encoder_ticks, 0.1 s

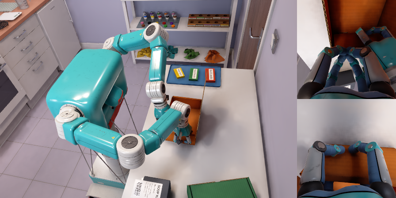R joints 91 39 -82 90 90 -80 -66, 501 -109 25, 7 -1 -100, -70 71 -6, 13, tips 0 -13 116, 14 0 116, 0 13 117, -12 0 117. L joints 121 18 -97 88 -74 59 136, 425 -98 101, 23 -15 -96, 71 70 6, 2, tips 0 8 122, 7 0 121, 0 -8 122, -7 0 121. Torso joints 386. Base. Camera 592 -751 973, -25 66 -71, 96 24 -11
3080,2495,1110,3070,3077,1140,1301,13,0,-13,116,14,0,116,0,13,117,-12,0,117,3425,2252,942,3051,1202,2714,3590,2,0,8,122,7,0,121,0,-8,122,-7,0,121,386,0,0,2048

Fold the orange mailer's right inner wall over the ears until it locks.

3077,2493,1109,3068,3074,1144,1301,0,0,-5,111,-6,0,102,0,-8,101,9,0,100,3420,2246,941,3042,1201,2713,3583,3,0,8,122,7,0,122,0,-7,121,-7,0,121,386,0,0,2048
